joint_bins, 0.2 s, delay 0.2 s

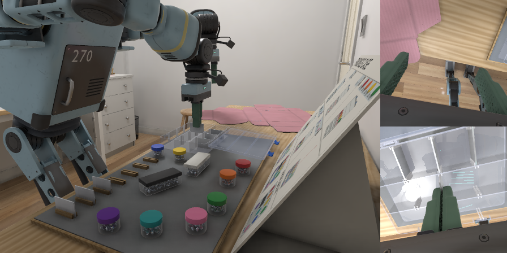R joints 116 17 -110 91 -88 70 -98, 494 -50 69, 1 0 -100, -15 -99 0, 1. L joints 118 46 -96 112 90 -85 57, 472 205 169, 6 -1 -100, -15 -99 0, 90. Torso joints 440. Base. Camera 698 -790 265, -28 92 -26, 96 29 0

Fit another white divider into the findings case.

124 127 126 125 125 125 128 0 128 128 128 128 128 128 128 209 128 128 128 128
